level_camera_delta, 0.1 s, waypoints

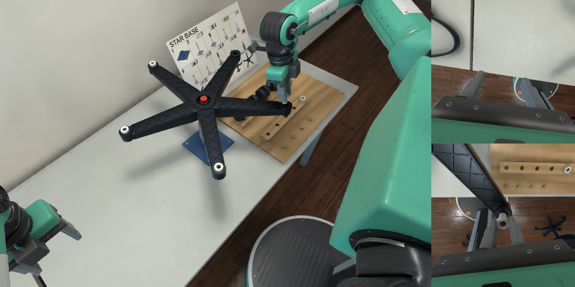R 190 559 566, 24 96 -11, 52 -3 86, 23. L -321 505 114, 0 100 0, 69 0 73, 72. Base. Camera 843, -3 82 57, 100 3 0

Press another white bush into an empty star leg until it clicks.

R508494498501500506477 L500500500 B500500500
